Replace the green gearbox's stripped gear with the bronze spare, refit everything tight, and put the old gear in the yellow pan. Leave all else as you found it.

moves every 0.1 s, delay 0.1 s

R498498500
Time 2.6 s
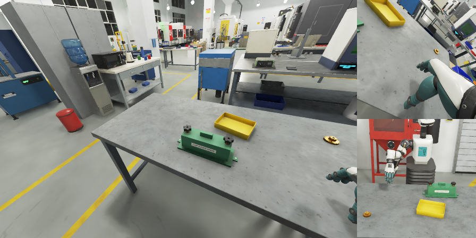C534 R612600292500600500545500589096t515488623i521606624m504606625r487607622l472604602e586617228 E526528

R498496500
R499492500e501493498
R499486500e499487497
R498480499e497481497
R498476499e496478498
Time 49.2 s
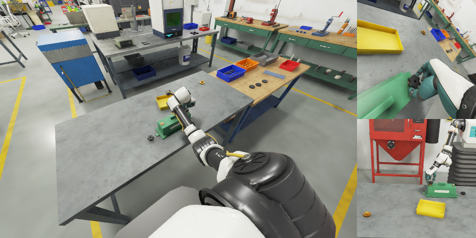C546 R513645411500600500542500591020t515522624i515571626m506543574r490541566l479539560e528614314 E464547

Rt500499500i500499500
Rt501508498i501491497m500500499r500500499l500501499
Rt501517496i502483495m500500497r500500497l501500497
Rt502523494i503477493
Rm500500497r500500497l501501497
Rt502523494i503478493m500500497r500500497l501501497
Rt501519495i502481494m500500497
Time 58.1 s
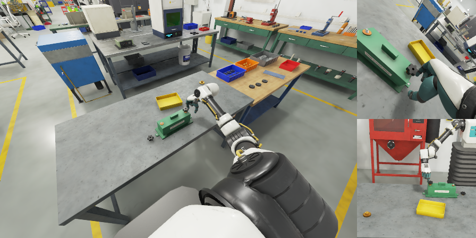C546 R521643410501600500429500571031t515513624i514576625m507543574r490540566l479539560e558604318 E464547

R480499493i500507500
R483498488i501504500
R486498484i502501500
R492498482
R498498481i503497500
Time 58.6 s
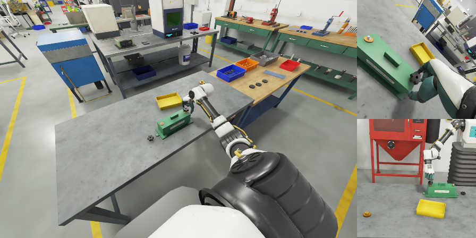C547 R514643406501600500429500571036t515513624i513586625m507543574r490540566l479539560e557608315 E464547

R504498483i502495500
R508498486i502494500
R512499491i501493500
R515498496i501492500
R517498501i500491500
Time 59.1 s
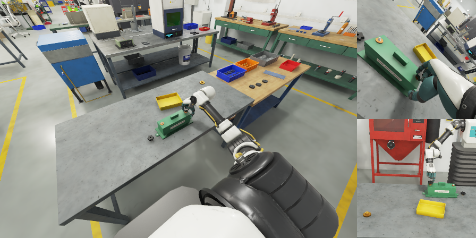C546 R516643400500600500429500570036t515513624i517586625m507543574r490540566l479539560e566606311 E464547

R518498507i499491500
R516499512
R511499515i498498500
R504499516i498502500
R498498516i497504500
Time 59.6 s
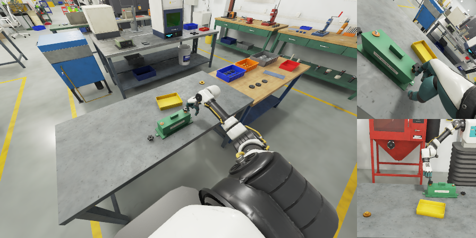C546 R523643405500600500429500570030t515513624i517574625m507543574r490540566l479539560e566603315 E464547

R492498513i497505500
R488498509i497507500
R485499505i498508500
R482498500i499510500
R480499493i500509500
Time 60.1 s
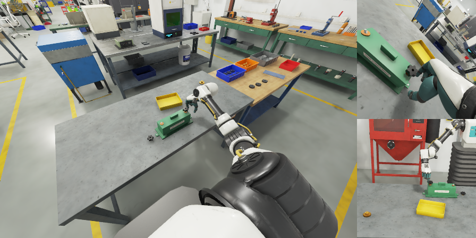C546 R520643410501600500430500571032t515513624i513577625m507543574r490540566l479539560e557605318 E464547

R481498487i501506500
R485498484
R491498482i502499501
R498499482i502497501
R504499483i502494501
